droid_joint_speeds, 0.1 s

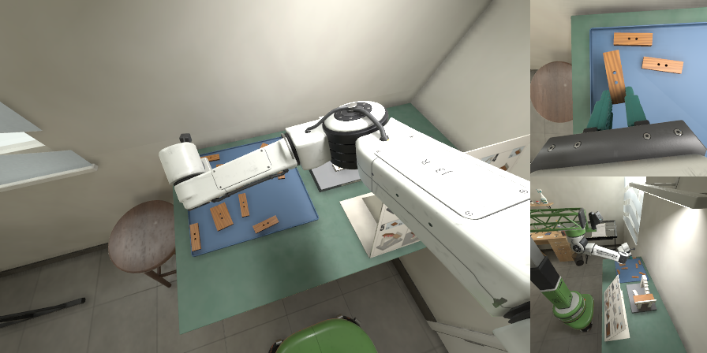R joints 13 70 -110 96 41 -71 -91, 858 293 83, 41 6 -91, 15 -99 0, 24. Torso joints 567. Base. Head -17 60. Camera 506 176 611, 48 -15 -87, -29 -96 0

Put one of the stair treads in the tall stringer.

[0.58, 0.17, -0.01, 0.61, 0.04, -0.16, -0.06, 0.83, 0.000, 0.000, 0.000, 0.00, 0.00, 0.00]
